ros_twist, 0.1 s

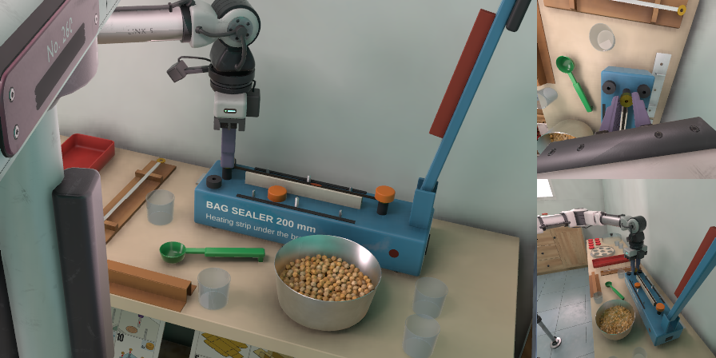R 740 -240 112, 0 0 -100, 100 7 0, 20. Base. Camera -300 -310 710, 85 0 -52, 4 -100 7

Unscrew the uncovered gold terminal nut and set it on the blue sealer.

twist: {linear: {x: 0.000, y: 0.000, z: 0.000}, angular: {x: 0.00, y: 0.00, z: -1.13}}
gripper: {position: 0.035}
cmd_vel: {linear: {x: 0.000, y: 0.000}, angular: {z: 0.00}}
